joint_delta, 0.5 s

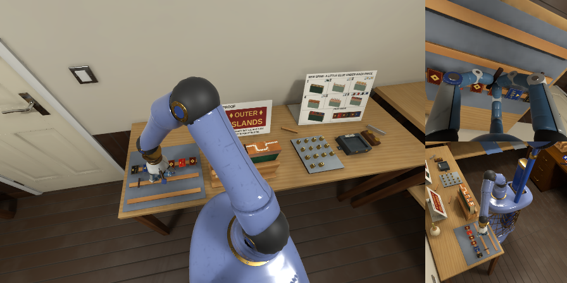R joints -29 40 18 110 -20 31 -18, 380 309 875, 1 3 -100, 21 98 3, 7, tips 0 -14 132, 8 6 130, -8 6 131. Torso joints 582. Base. Head -10 54. Camera 12 138 1596, 58 -10 -81, -18 -98 0

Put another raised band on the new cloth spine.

R602391545575534544408493t500504498i498497498m501497498 B500500500
